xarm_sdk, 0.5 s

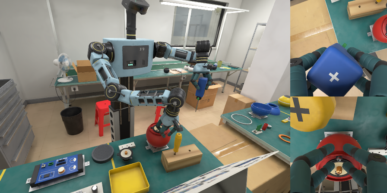R 512 -70 149, -21 4 -98, -22 -98 0, 13, tips 19 -14 131, 19 15 131, -19 15 131, -19 -15 131. L 488 199 332, 26 -12 -96, -50 -86 -3, 30, tips 19 21 129, 19 -24 130, -19 -15 129, -19 12 127. Base. Camera 897 -499 614, -72 54 -43, 58 81 4
right.set_servo_cartesian([512.1, -69.7, 148.9, 179.7, 12.4, -12.7])
right.set_gripper_position(100)
right.move_thumb(18.9, -14.2, 131.5)
right.move_index(18.6, 15.1, 131.2)
right.move_middle(-18.6, 14.9, 131.1)
right.move_ring(-18.6, -15.1, 131.1)
left.set_servo_cartesian([488.5, 199.5, 331.8, -178.1, -16.3, -30.7])
left.set_gripper_position(226)
left.move_thumb(19.4, 21.4, 129.0)
left.move_index(18.6, -24.5, 130.5)
left.move_middle(-18.6, -15.5, 128.5)
left.move_ring(-18.6, 12.0, 126.7)
base.move(0.0, 0.0, 0.0)

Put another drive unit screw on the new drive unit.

right.set_servo_cartesian([513.0, -69.5, 137.6, 179.9, 12.2, -12.7])
right.set_gripper_position(101)
right.move_thumb(18.9, -15.0, 131.7)
right.move_index(18.6, 15.4, 130.7)
right.move_middle(-18.6, 14.4, 131.3)
right.move_ring(-18.6, -14.6, 131.3)
left.set_servo_cartesian([488.7, 200.3, 332.4, -178.2, -16.3, -30.7])
left.set_gripper_position(113)
left.move_thumb(17.7, -0.6, 120.0)
left.move_index(18.6, 12.3, 111.7)
left.move_middle(-18.6, 11.4, 113.5)
left.move_ring(-18.6, -10.9, 112.8)
